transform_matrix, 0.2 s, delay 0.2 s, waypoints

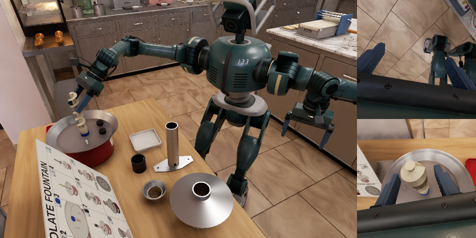R 649 -362 242, 74 -19 -65, -24 -97 0, 62. L 279 359 151, 0 0 -100, 0 -100 0, 110. Base. Camera 1003 349 668, -66 -47 -58, -56 83 -2
right matrix: 0.630 -0.243 0.738 0.649 -0.155 -0.970 -0.187 -0.362 0.761 0.003 -0.648 0.242; gripper: 0.062
left matrix: 1.000 0.001 0.004 0.279 0.001 -1.000 -0.002 0.359 0.004 0.002 -1.000 0.151; gripper: 0.110
base: 0.000 0.000 0.000

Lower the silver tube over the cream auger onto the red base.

right matrix: 0.641 -0.145 0.754 0.612 -0.094 -0.989 -0.110 -0.335 0.762 -0.001 -0.648 0.248
left matrix: 1.000 0.001 0.000 0.279 0.001 -1.000 -0.001 0.359 0.000 0.001 -1.000 0.151
